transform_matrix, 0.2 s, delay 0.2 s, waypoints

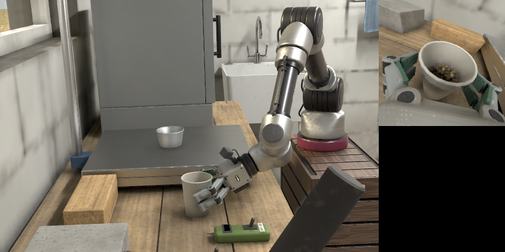R 736 445 3, 89 12 -43, 13 -99 0, 104. Camera 744 1703 528, 0 -97 -26, -100 1 -4
matrix: 0.429 0.135 0.893 0.736 0.055 -0.991 0.123 0.445 0.902 -0.004 -0.433 0.003; gripper: 0.104

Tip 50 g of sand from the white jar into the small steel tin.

matrix: 0.428 0.135 0.894 0.708 0.054 -0.991 0.124 0.440 0.902 -0.004 -0.432 0.018
